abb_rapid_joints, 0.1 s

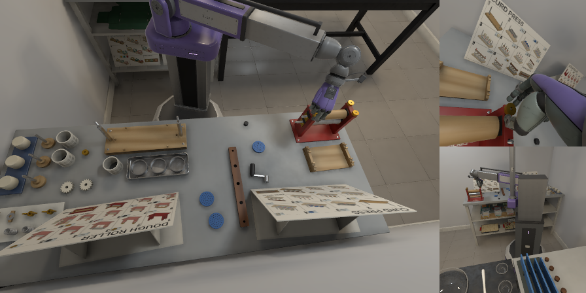R joints -71 93 245 -37 -89 83, 395 677 1036, 0 -1 -100, 98 -22 0, 23, tips 10 25 122, 24 64 122, 5 63 122, -8 29 65, -17 31 57. Torso joints 696. Base. Camera 932 318 1705, -44 -1 -90, -16 98 7
MoveAbsJ [-71.1,93.4,245.1,-36.5,-89.1,82.8], vmax, fine, tool0;
g_MoveTo 23.3;
Set_thumb [10.4,25.1,121.6];
Set_index [23.8,63.7,122.2];
Set_middle [5.0,63.2,122.0];
Set_ring [-7.6,28.9,64.8];
Set_little [-17.5,31.0,56.6];
Set_torso [696.2];
Set_base [0.0,0.0,0.0];

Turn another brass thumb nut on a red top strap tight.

MoveAbsJ [-69.1,93.6,198.1,-30.4,-72.5,58.1], vmax, fine, tool0;
g_MoveTo 26.6;
Set_thumb [10.3,24.0,120.7];
Set_index [23.6,65.5,122.2];
Set_middle [5.1,65.6,121.9];
Set_ring [-8.0,28.9,63.9];
Set_little [-16.8,31.1,57.1];
Set_base [-0.1,-0.3,0.0];
